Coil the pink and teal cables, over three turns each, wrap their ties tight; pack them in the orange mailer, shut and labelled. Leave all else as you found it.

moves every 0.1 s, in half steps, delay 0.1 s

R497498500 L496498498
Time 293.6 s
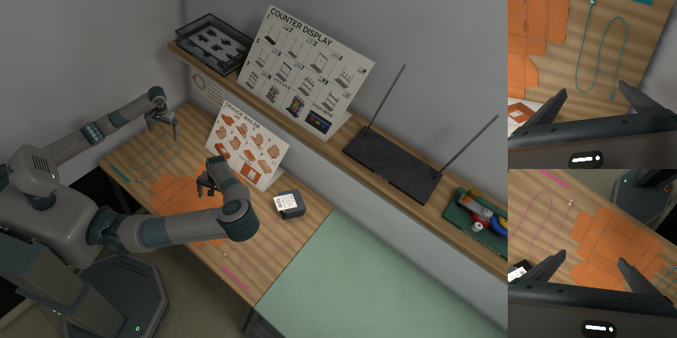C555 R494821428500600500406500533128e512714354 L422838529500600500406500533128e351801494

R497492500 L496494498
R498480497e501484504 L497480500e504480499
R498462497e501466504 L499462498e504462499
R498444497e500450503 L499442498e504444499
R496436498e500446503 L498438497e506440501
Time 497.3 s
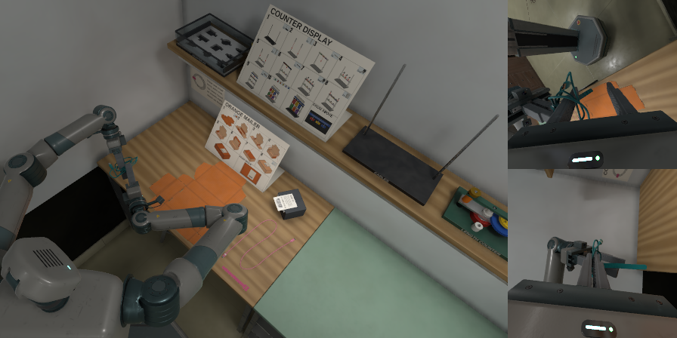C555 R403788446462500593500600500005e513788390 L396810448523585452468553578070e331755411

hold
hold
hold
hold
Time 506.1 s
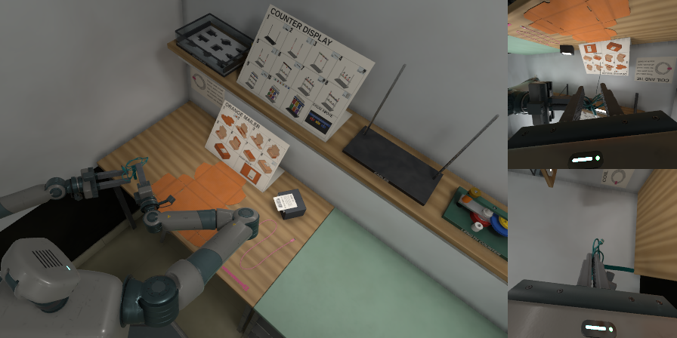C555 R413788448462500593500600500005e524784385 L403803443592514537460517590040e270793371

L508512514510502497497e528556491
L512526531522502496500e558606477
L522532538528502493497e578628473
L530520535529500495500e578604483
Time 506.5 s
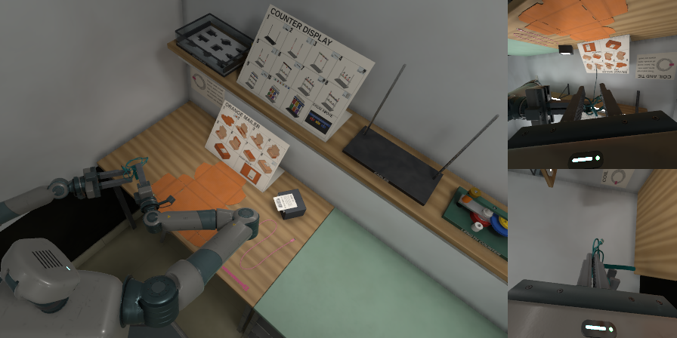C555 R413788448462500593500600500005e524784385 L404806446592510537462511592034e274800369

L532510525523500497497
L529502515
L519500508506500501497
hold
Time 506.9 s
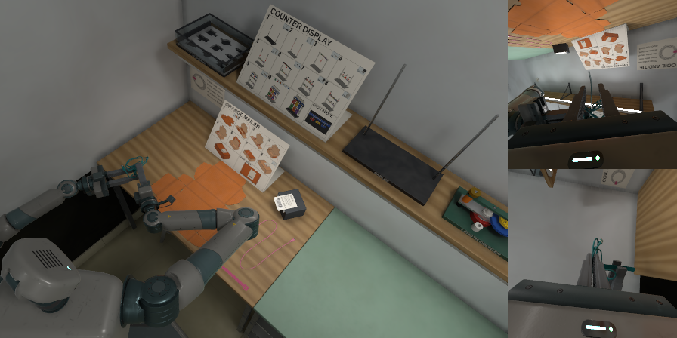C555 R414788448462500593500600500005e524784385 L409808451593504537463501593028e285814367

L503498500500500500497
hold
L500496497500498500497
hold
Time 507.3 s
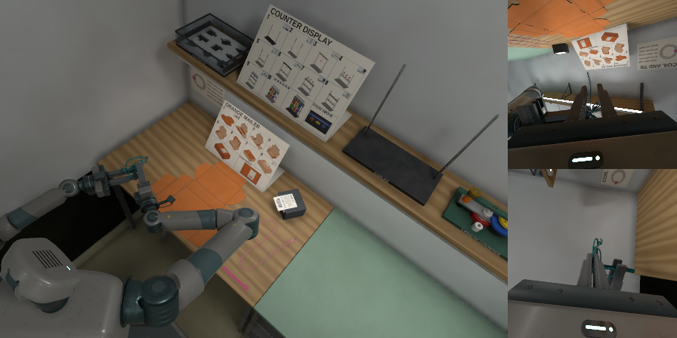C555 R413788448462500593500600500005e524784385 L410808451593504537463500593022e286814368

L500496497500500500497
hold
L500498497500500500497
hold
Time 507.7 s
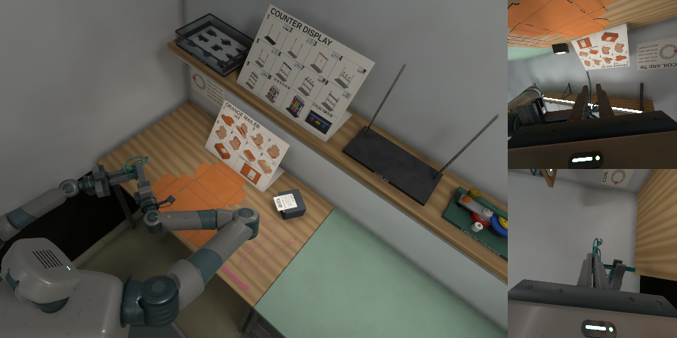C555 R413788448462500593500600500005e524784385 L410808451593504537463500593016e286814368

L500498497500500500497
hold
L500498497500500500497
hold
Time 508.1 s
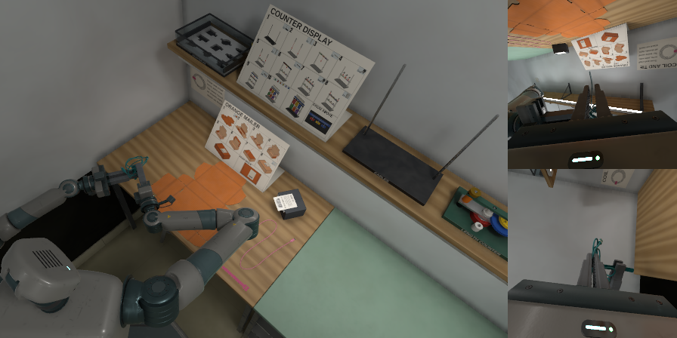C555 R413788448462500593500600500005e524784385 L410808451593504538462500593010e286814368

L500498497502500499497
hold
L500498497500500500497
hold
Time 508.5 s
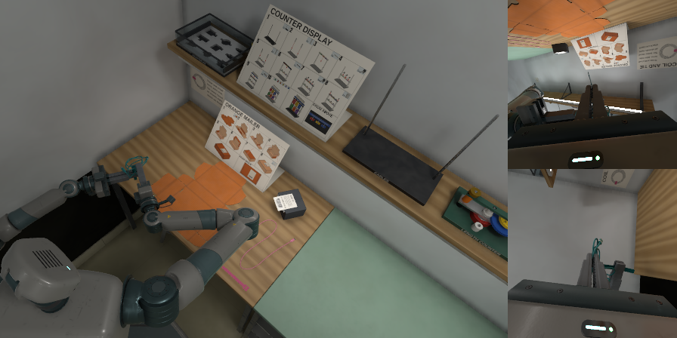C555 R413788448462500593500600500005e524784385 L410808451593503538462500593002e286815368

hold
hold
hold
L500496497500500500509
hold
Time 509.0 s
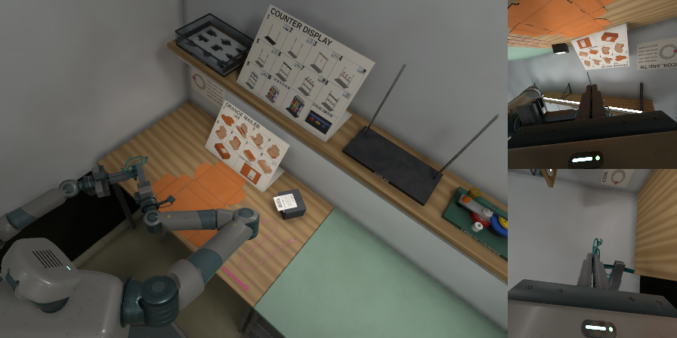C555 R413788448462500593500600500005e524784385 L410808451593504538462500593002e286814368

L500498497500500500509
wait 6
L499498498
hold
hold
hold
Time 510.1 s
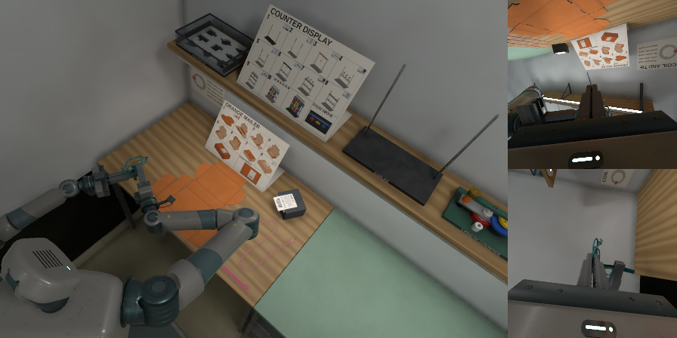C555 R413788448462500593500600500005e524784385 L410808451593504538462500593002e286814368

L500498497505500494510
L500502497506500485500
L499508496510500474500
L498512497513500467500
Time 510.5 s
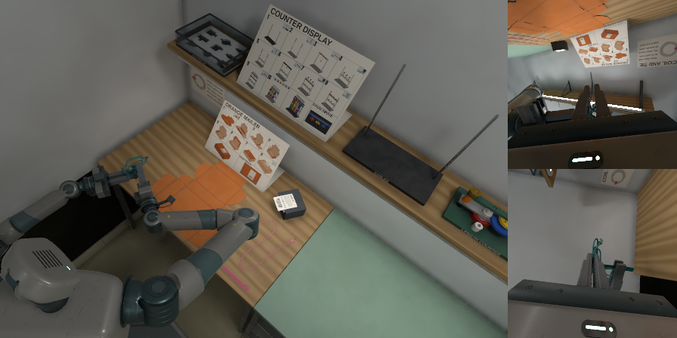C555 R413788448462500593500600500005e524784385 L410809451593499537463500593012e288818365

L498516497516500465500
L496514498514498466500
L497508500510498477500
L499502498
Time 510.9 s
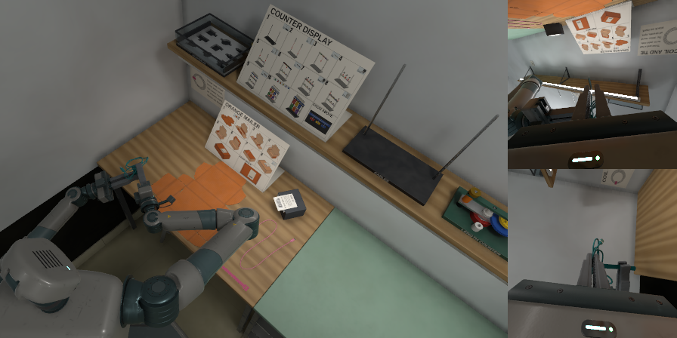C555 R414788448462500593500600500005e524784385 L409811451590478536463500593012e306836354

L499498498
hold
hold
hold
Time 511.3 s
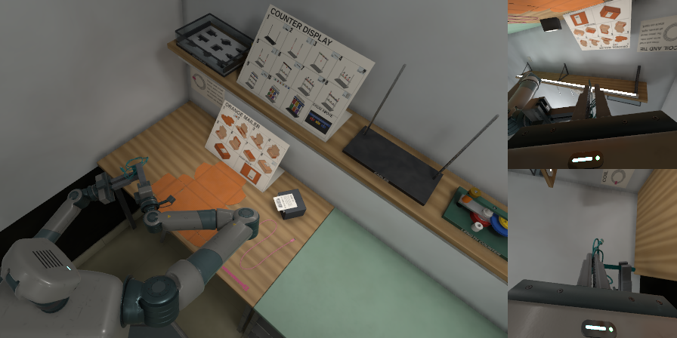C555 R413788448462500592500600500005e524784385 L409812451590475536462500593012e311839351

hold
hold
L499498496494500512497e456474519
L497498492491500525500
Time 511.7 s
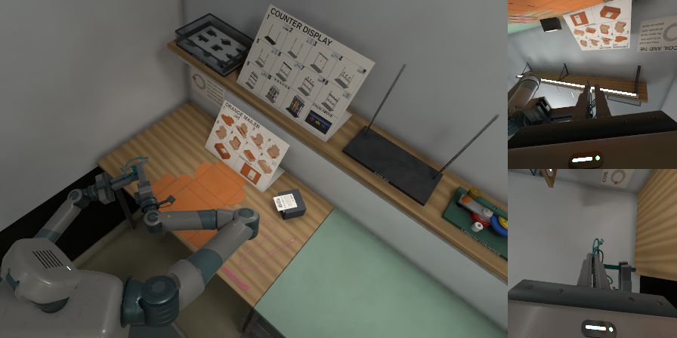C555 R414788448462500593500600500005e524784385 L409812451590475537462500593012e311839351

L495496491487500533500
L494498492487500533500
L496498495490500523500
L498498497
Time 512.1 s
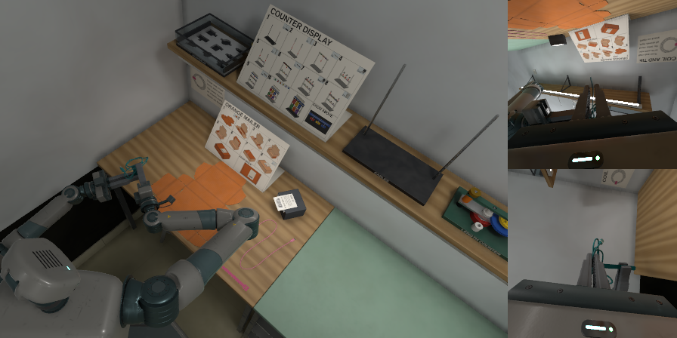C555 R413788448462500593500600500005e524784385 L409812450592494538462500593008e295829358

L500498497498500504497
hold
hold
hold
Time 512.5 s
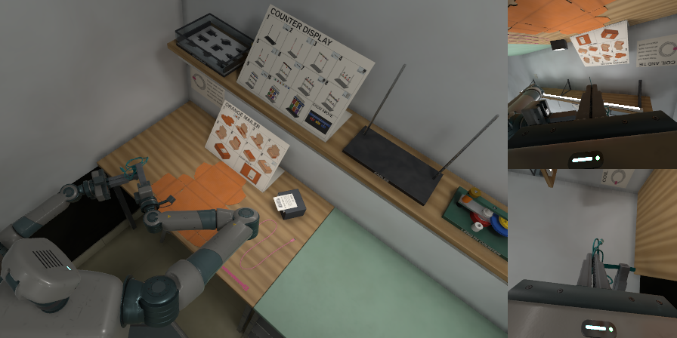C555 R413788448462500592500600500005e524784385 L409812450592497538462500592002e291824361

hold
L500498497500500500496
hold
hold
L500498497502500499509
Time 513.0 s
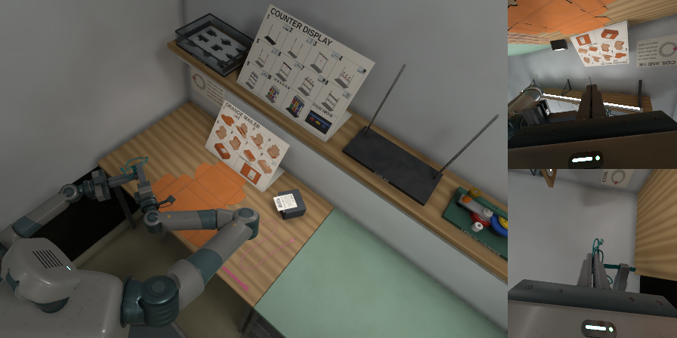C555 R413788448462500593500600500005e524784385 L409812450592497538462500592002e291824361

hold
L500498497500500500509
L503496490497500502500
L509494475492500503500
